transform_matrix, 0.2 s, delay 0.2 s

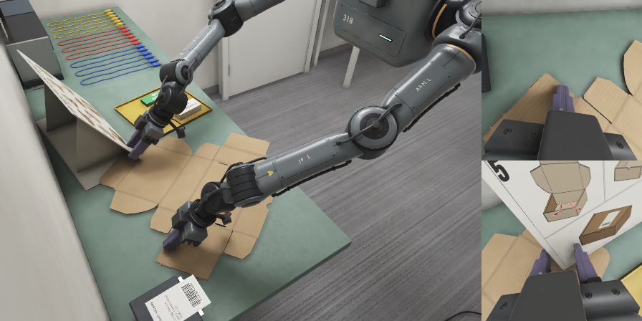R 717 -259 875, 65 -15 -74, -24 -97 -2, 43. L 757 86 841, 57 -24 -78, -36 -93 3, 0. Base. Camera 892 578 1622, -41 -59 -70, -84 55 3
right matrix: 0.717 -0.245 0.652 0.717 -0.195 -0.969 -0.150 -0.259 0.669 -0.020 -0.743 0.875; gripper: 0.043
left matrix: 0.736 -0.357 0.575 0.757 -0.262 -0.934 -0.244 0.086 0.624 0.029 -0.781 0.841; gripper: 0.000
base: 0.000 0.000 0.000

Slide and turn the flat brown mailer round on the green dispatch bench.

right matrix: 0.727 -0.253 0.639 0.699 -0.189 -0.967 -0.169 -0.250 0.660 0.002 -0.751 0.885; gripper: 0.032
left matrix: 0.751 -0.341 0.566 0.754 -0.271 -0.940 -0.207 0.089 0.602 0.002 -0.798 0.843
